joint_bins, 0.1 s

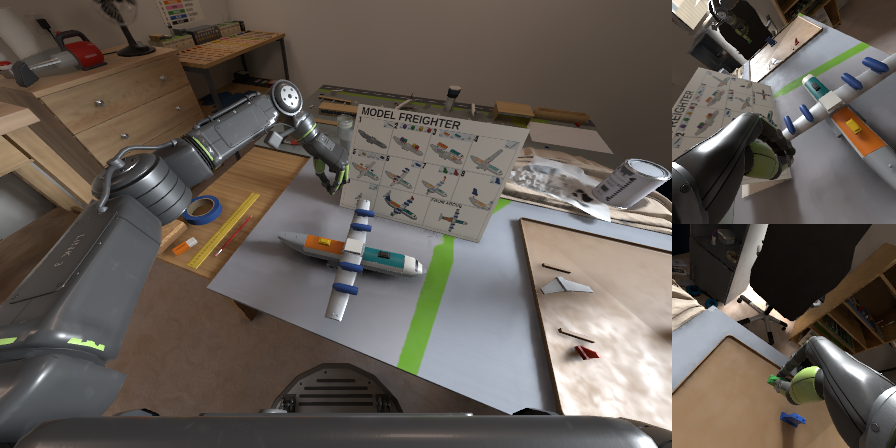R joints 106 75 -112 36 62 -79 75, 329 -827 149, -1 0 -100, -37 -93 0, 0, tips 15 40 124, 17 54 125, 7 45 63, -10 43 56, -22 42 51. L joints 87 15 -78 55 114 -81 -65, 551 9 152, 1 0 -100, 25 97 0, 0, tips 15 -42 123, 24 -51 125, 6 -50 125, -10 -42 60, -21 -41 54. Torso joints 276. Base. Head 0 49. Camera 100 -3 533, 65 0 -76, 0 -100 0

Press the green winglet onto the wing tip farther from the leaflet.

133 135 129 147 122 125 130 1 128 128 128 128 128 128 128 128 128 128 128 128 128 128 128 128 128 128 128 128 128 128 0 128 128 128 128 128 128 128 128 128 128 128 128 128 128 128 128 128 128 128 128 128
